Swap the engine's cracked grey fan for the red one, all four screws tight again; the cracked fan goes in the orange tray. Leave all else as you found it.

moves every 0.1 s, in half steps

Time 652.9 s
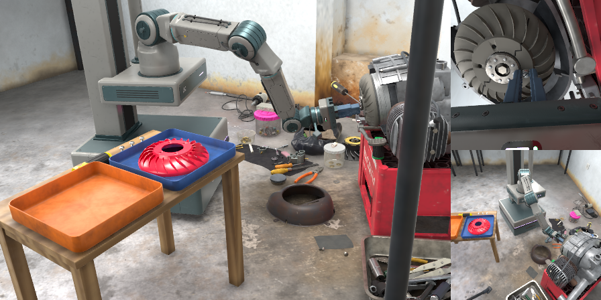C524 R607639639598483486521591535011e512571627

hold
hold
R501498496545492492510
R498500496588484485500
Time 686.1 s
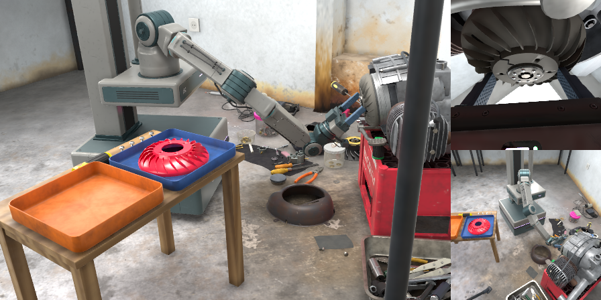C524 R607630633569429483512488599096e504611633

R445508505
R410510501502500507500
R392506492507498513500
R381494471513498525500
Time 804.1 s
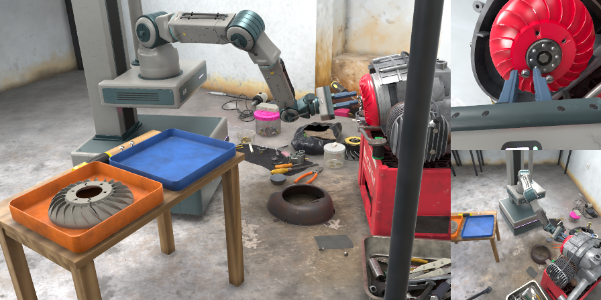C524 R605629642597482486500562421021e512564626

R500500500377524518500
R500500500377522518500
R500500500377524518500
R500500500377524518500
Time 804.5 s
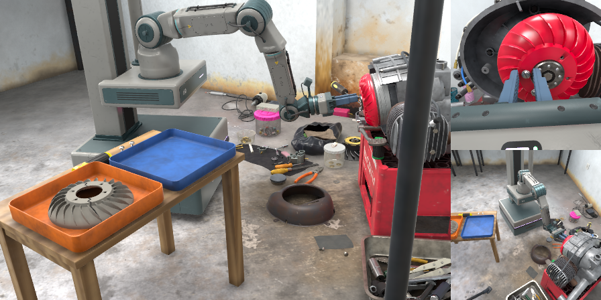C524 R605629643597482486482480404021e519557640

R500502500377524518500
R501500498377524518500e528490575
R502500501377524518500
R501500498380522518500
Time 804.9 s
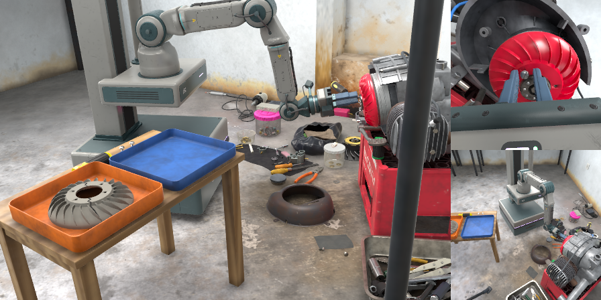C524 R606629643597482486477413456021e525554656

R502502501397518516500
R501500498422516513500
R500502500457510507500
R498502499483504502500
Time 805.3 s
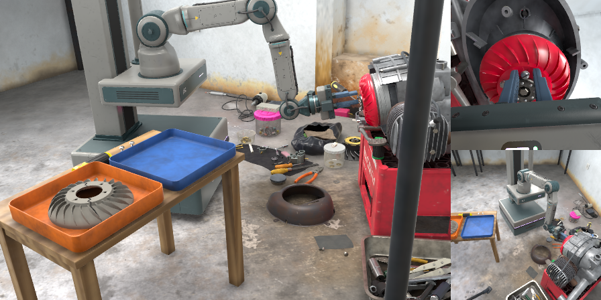C524 R606629643597482486482402503021e528555667

hold
hold
R500498500
R500500500525496497488
R500500500571488490500
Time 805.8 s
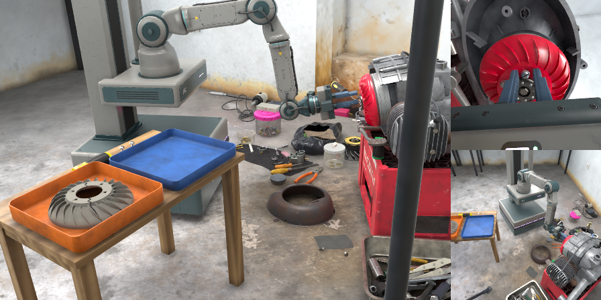C524 R606629643597482486481402498012e528555667

R500500500609482483500
R500500500626478481497e476498413
R500500500626476481497
R500500500626476481497
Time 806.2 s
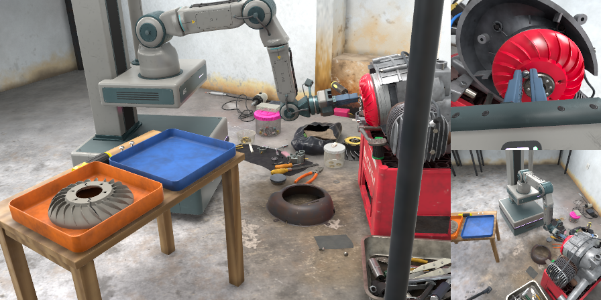C524 R606629643597482486477428434011e524555651

R500500500626478481500
R502500501626478481500
R502500501626478481500e460528418
R502500501626476481500
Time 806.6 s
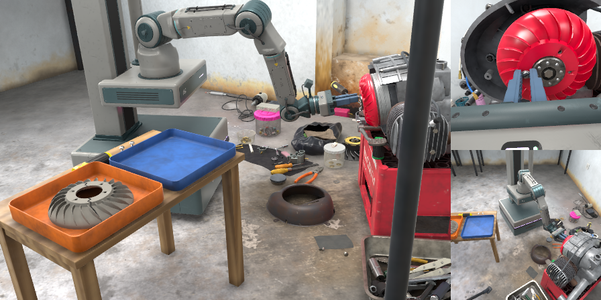C524 R606629642597482485489518402011e517558635

R500500500626476481500
R500500500625476483500
R500500500623478482500
R500500500623478482500
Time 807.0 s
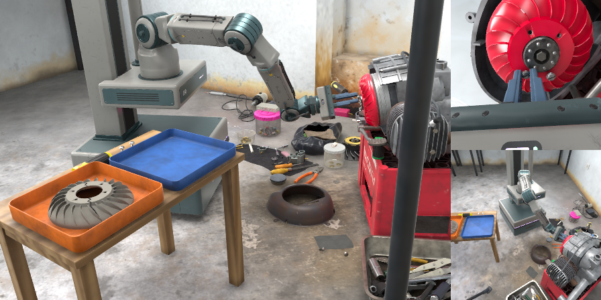C524 R606629642597482486509587451011e508566621

R500500500626478481500
R500500500626476481500
R500500500624476480500
R500498500623476482500
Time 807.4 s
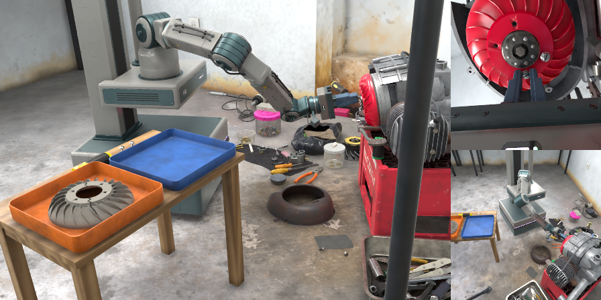C524 R606630642597482486522591536011e499578612

R500498500625476483500
R500498500625478483500
R500498500612480483500
R500498500592484486500
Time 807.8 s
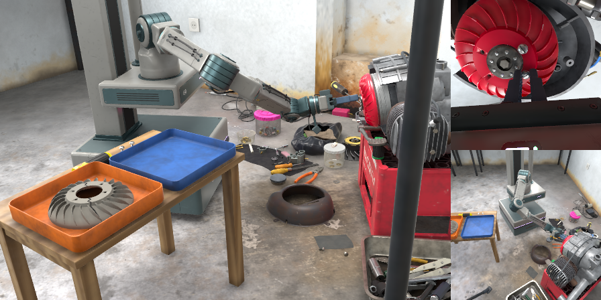C524 R606630642597482486519530594011e489592607

R500498500561488489500
R500498500529494495500
hold
hold
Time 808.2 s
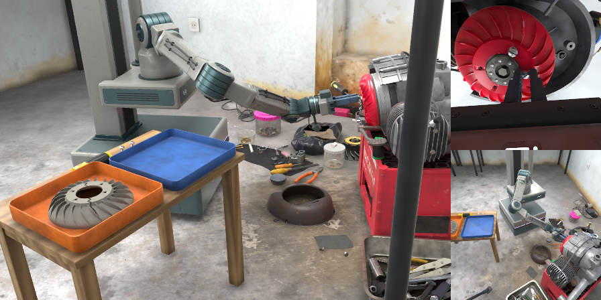C524 R606630642597482486515502599011e486597606

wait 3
R500496500501500498500
hold
hold
R500496500500500500510
hold
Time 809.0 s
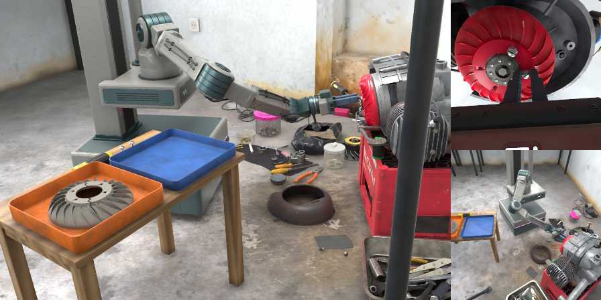C524 R606630642597482486515501599021e486597606

hold
hold
hold
R496502499
R492504501
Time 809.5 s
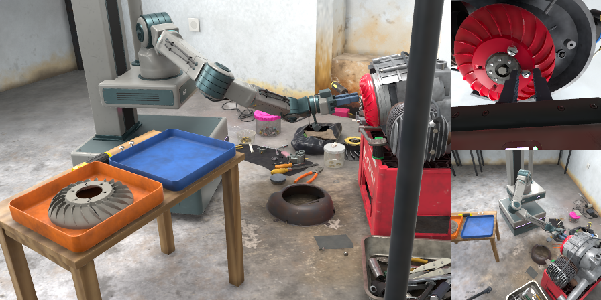C524 R606630642597482486515501599021e486596606

R486504502
R482504504
R480502502
R482504504
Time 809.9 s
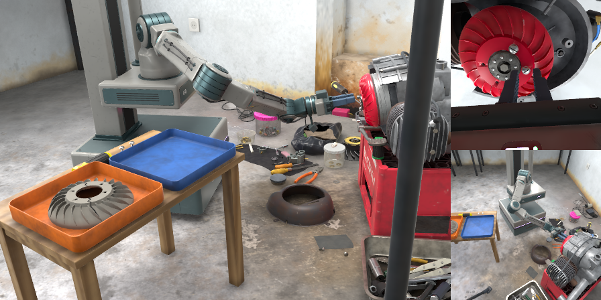C524 R602630643597482486515501599021e484597605

R489502501
hold
hold
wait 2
R475504503497502500500
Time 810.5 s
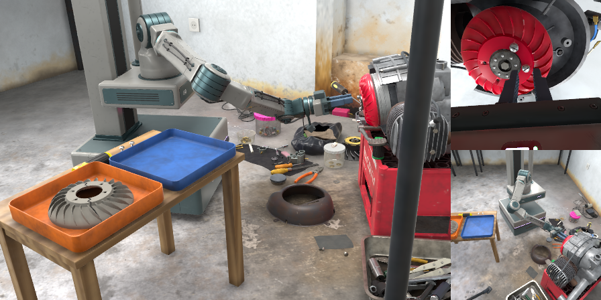C524 R601631643597482486515501599021e483597604

R445508503493504502500
R415508489481508511500
R398500471465510519500
R392494447452512529500e438410449
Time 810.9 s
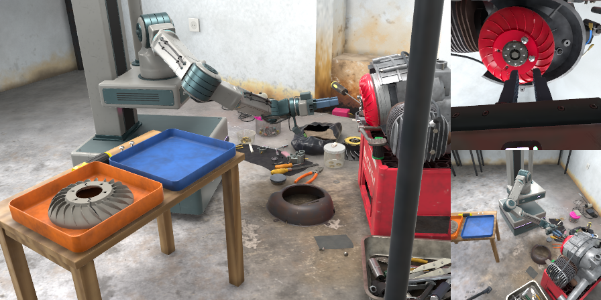C524 R586632641598487483519515597021e474593598

R394492428443514537500e440378453
R401486413439512549500
R405482404439510559500
R408478400441504566500
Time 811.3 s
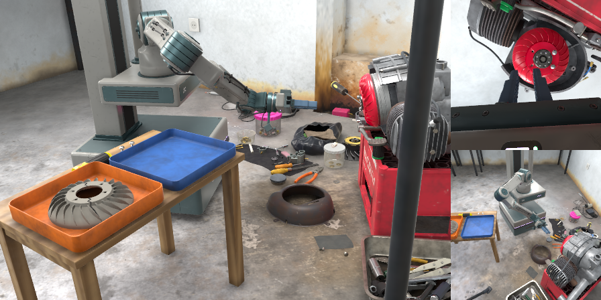C524 R566629624597510477514557581021e463565590

R409474402446500572500
R406470406452496574500
R403466412458494577500e483282601
R397464417464488576500e483302623
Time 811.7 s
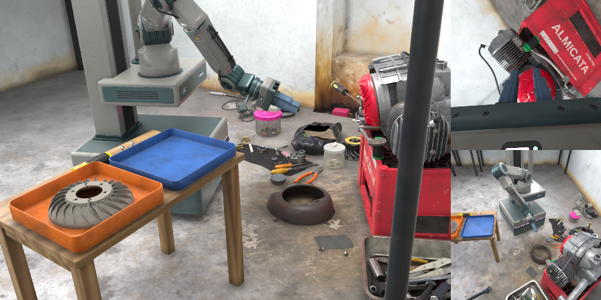C524 R550624608586541470483578560021e457522601

R392460424468484577500e486328636
R384456428477480576500
R379456434481476574500
R373458439486472570500
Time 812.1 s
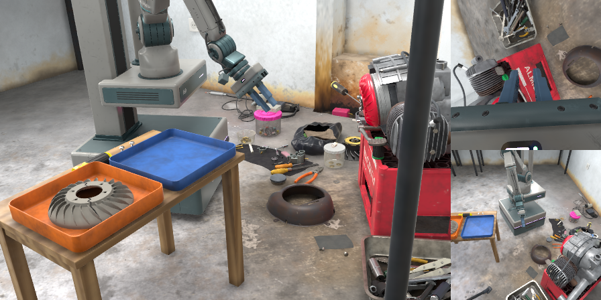C524 R528616592561573468439569539021e452493625

R373460445491470567500
R368462448498466562500
R367466453501464557500
R362470456504460551500
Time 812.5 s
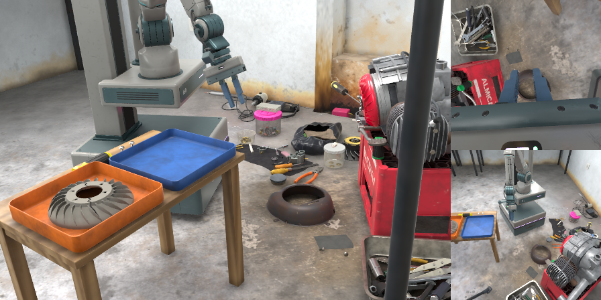C524 R503609582531591473409537518021e445485636

R365474461506458548500
R363478462509456540500
R365484466511454534500
R365492466512450527500e437510484
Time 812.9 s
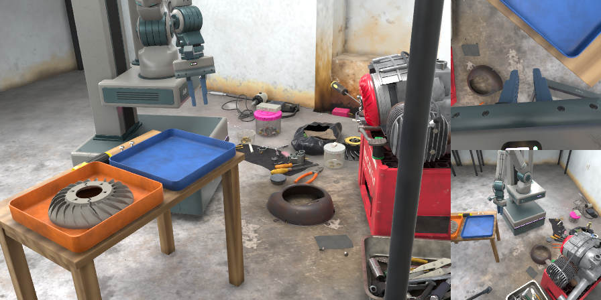C524 R476604574509598483401508491021e435484636

R367498465512448520500
R368504461510448513500
R374508460511446509500
R382514459509448505500
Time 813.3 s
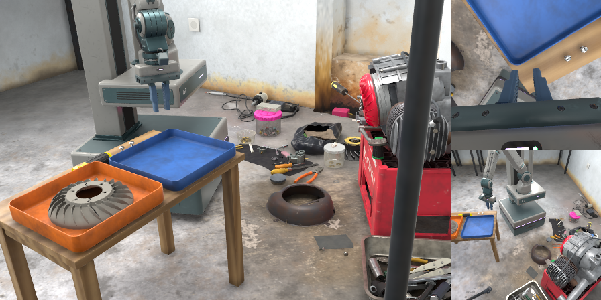C524 R446604565501600493412497452021e421488632

R393520458509452502500e425540467
R417532463509460502500e435544463
R441542469508468503500e452546460
R466548481503480502500e474538465
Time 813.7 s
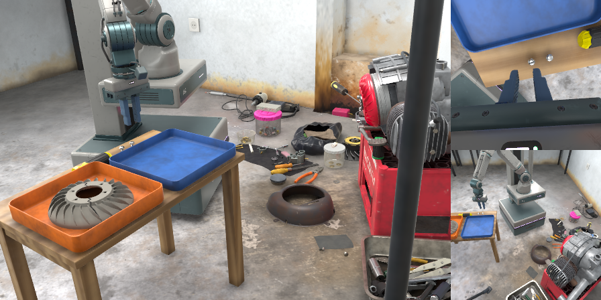C524 R429611558501600499430500429021e408497624

R486544492502490501500
R498530499
hold
hold
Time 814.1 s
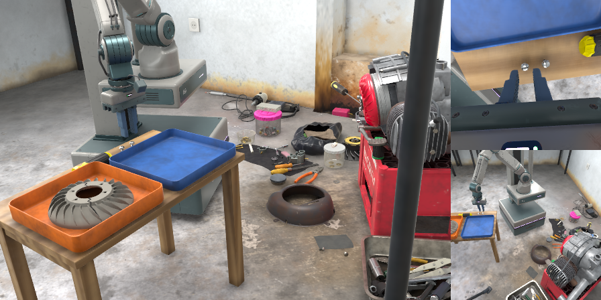C524 R427617556500600500433500426021e406500620

hold
R503510500
R505520496
R505528496
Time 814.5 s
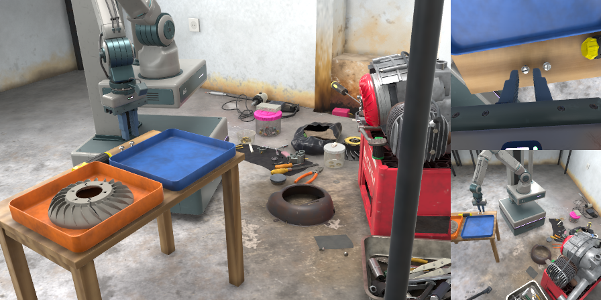C524 R427619556500600500433500426021e407501619

R503526500
R502524501
R500520500
hold
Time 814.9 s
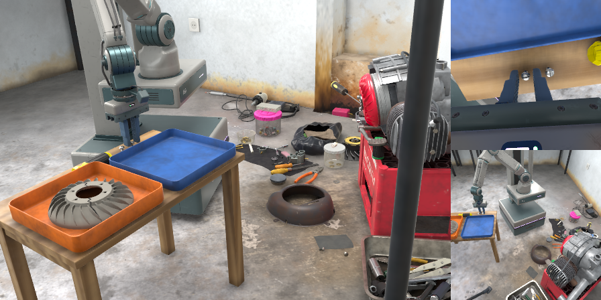C524 R428624556500600500433500426021e407504617

R500504500
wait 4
R500504500
R500506500
R500508500
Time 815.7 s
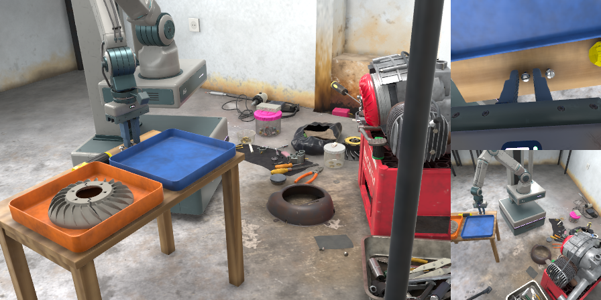C524 R428625556500600500433500426021e407504616

R500508500
R500510500
R500510500
R500508500
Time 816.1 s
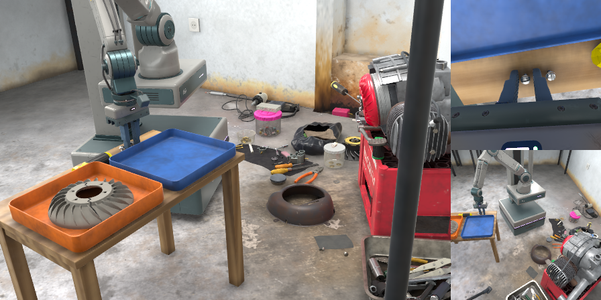C524 R428627556500600500433500426021e407505615

R500508500
R500500500
hold
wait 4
R502494501
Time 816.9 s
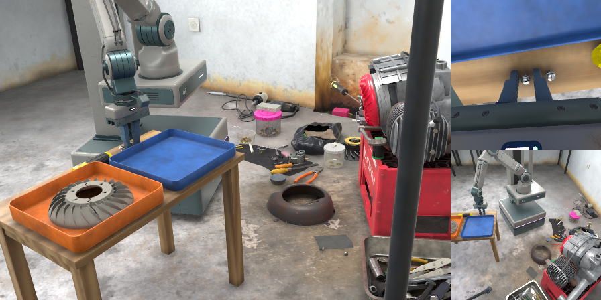C524 R428627556500600500433500426021e407505615

R502486501
R502484501
R500486500
hold
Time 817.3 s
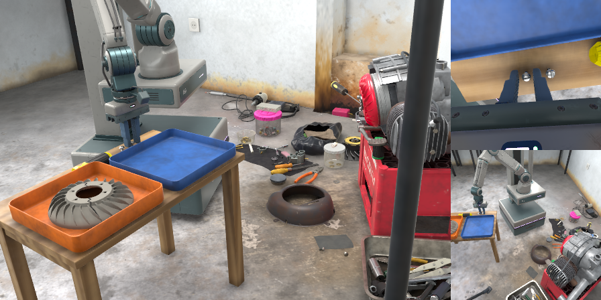C524 R428624556500600500433500426021e407504617

R500496500
hold
hold
R500500500500500500479
hold
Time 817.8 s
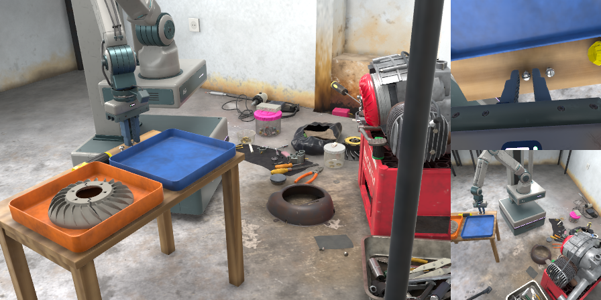C524 R428624556500600500433500426013e407504617

hold
hold
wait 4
R500474500
R506446502498500499500
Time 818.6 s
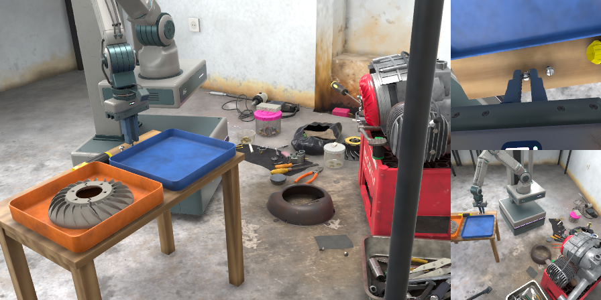C524 R428621556500600500433500426012e407503617

R530428513491494493500
R560432527482488484500
R596448539474484475500
R617470545468484470500
